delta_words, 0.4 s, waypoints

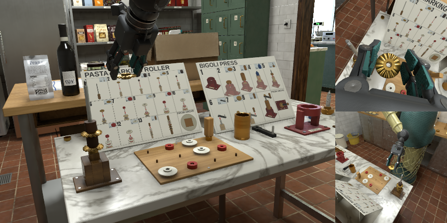R -114 76 716, -37 71 60, 84 -1 54, 52. Camera 373, -1 27 96, 100 4 0

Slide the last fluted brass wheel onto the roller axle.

R left 80 up 25 near 20 tipaway 0 close 10
